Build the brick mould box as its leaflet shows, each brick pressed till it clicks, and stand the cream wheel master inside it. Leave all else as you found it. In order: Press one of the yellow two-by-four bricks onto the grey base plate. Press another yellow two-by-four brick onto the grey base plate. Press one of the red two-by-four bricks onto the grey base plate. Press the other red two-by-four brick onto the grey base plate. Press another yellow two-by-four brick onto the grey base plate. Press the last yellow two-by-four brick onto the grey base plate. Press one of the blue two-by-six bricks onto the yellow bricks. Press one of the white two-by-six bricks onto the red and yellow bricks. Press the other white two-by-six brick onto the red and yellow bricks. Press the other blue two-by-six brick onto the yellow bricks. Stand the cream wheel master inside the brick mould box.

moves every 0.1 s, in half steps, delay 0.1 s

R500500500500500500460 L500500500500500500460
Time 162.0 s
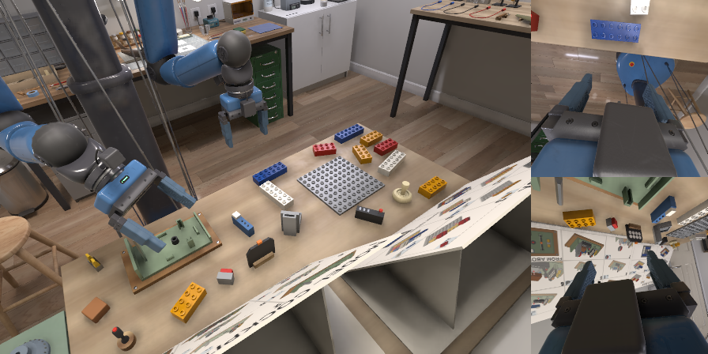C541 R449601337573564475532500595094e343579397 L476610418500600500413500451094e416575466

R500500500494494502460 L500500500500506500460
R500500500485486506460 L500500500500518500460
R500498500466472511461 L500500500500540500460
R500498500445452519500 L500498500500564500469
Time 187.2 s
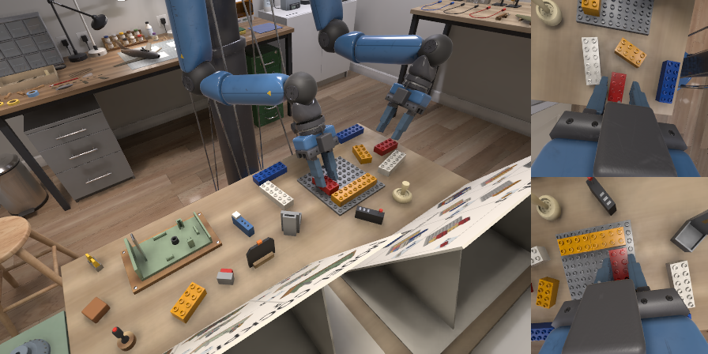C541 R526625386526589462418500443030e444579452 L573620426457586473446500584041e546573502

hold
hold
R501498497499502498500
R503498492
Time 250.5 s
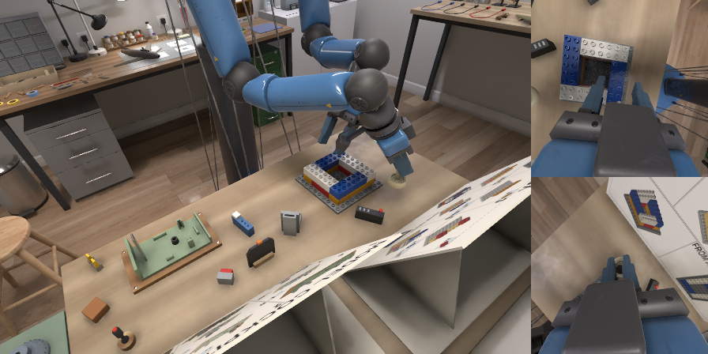C541 R563609381550586503506500400014e471576431 L529614410461588474444500583050e531576504

R408488545 L488488575
R412500544500502500500 L492490546499502503500
R424518537500502500500 L496496519
R440532527
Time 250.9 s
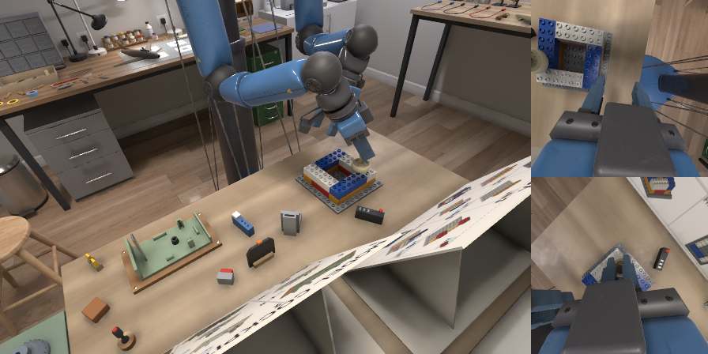C541 R546607390550587502504499400014e459579440 L527611424461588473445501583050e528578514

R465552515502502499500
R488564507 L500500500
R497548503
R500524500
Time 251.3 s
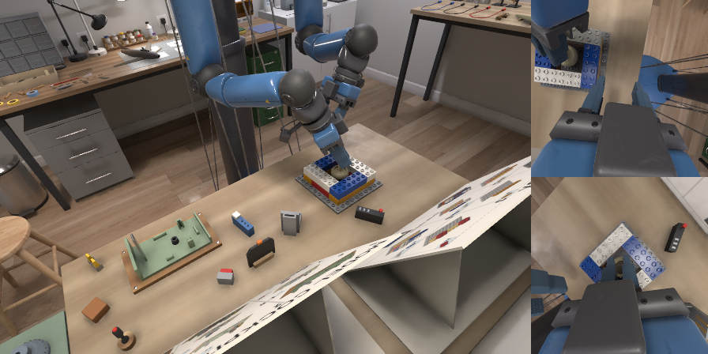C541 R537619394550586502503500400014e451579448 L527611424460588474445500584050e528578514

R500510500
hold
hold
R500502500
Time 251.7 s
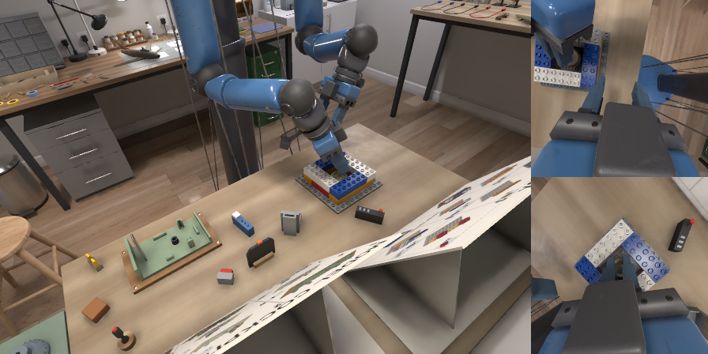C541 R537621394550586501502500400014e451579448 L527611424460588474445500584050e528578514

R500504500501500502515
hold
hold
hold
hold
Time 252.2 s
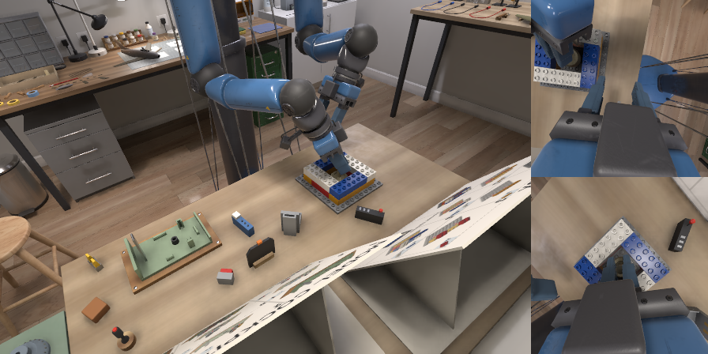C541 R537621394550587502502501400016e451579448 L527611424460588474445500584050e528578514

hold
R500494500498500501520
R500468500
R497444503
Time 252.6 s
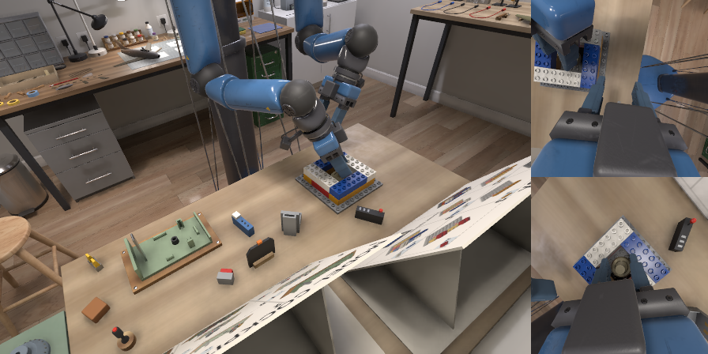C541 R537620394549587501503500400049e451579448 L527611424460588474445500584050e528578514

R488444509
R476456516
R459466526501500502500
R443468536
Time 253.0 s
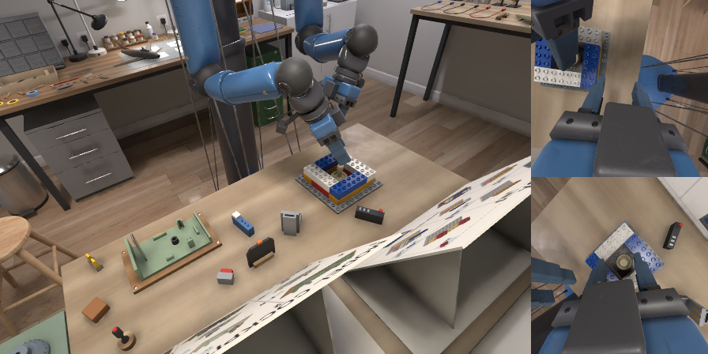C541 R533609396549587501502500400049e448579450 L527611424460588474445500584050e528578514

R436470541501500504500
R440474540
R459476526499500503500
R476478516
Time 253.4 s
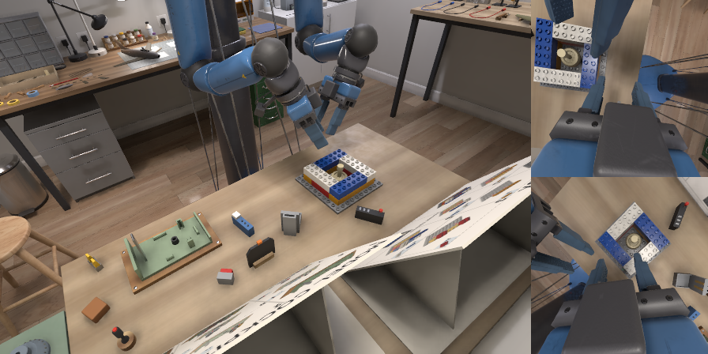C541 R521603404548588501502500400049e441578458 L527611424460588474445500584050e528578514

R489488506
hold
hold
hold
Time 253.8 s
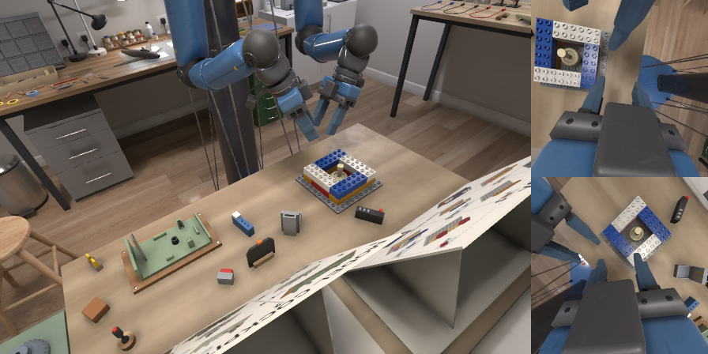C541 R518600406547588501502500400049e439577460 L527611424460588474445500584050e528578514

hold
hold
hold
hold
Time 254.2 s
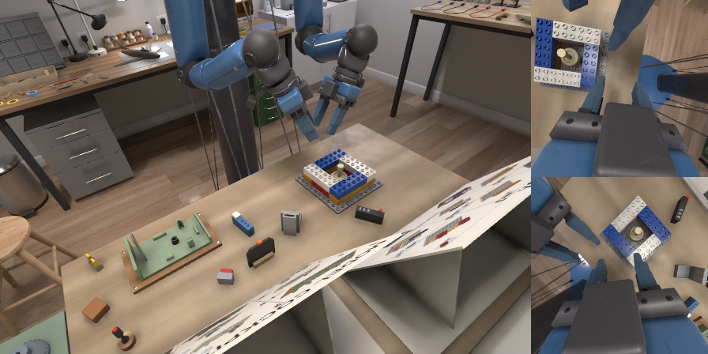C541 R518600406547588501502500400049e440577460 L527611424460588474445500584050e528578514

hold
hold
hold
hold
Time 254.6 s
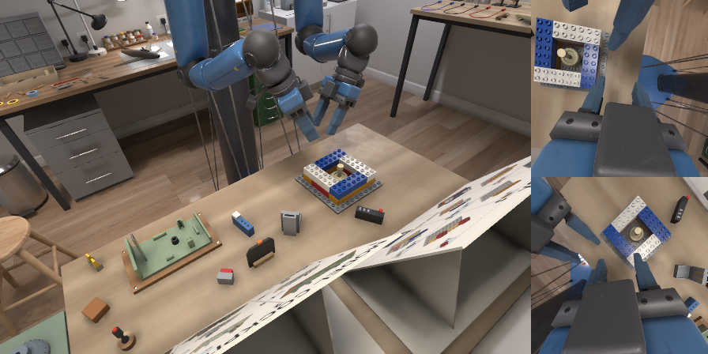C541 R518600406547588501502500400049e440577460 L527611424460588474445500584050e528578514

hold
hold
hold
hold
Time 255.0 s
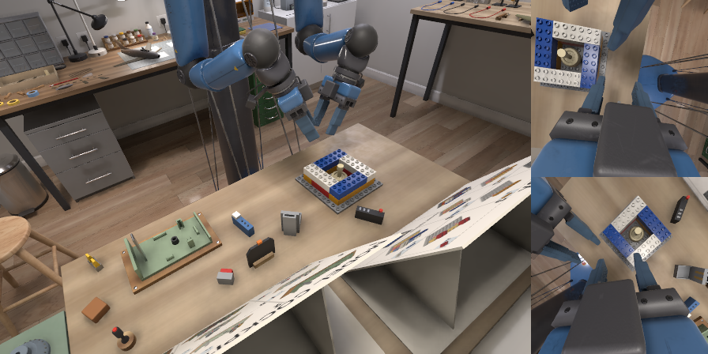C541 R518600406547588501502500400049e440577460 L527611424460588474445500584050e528578514

done
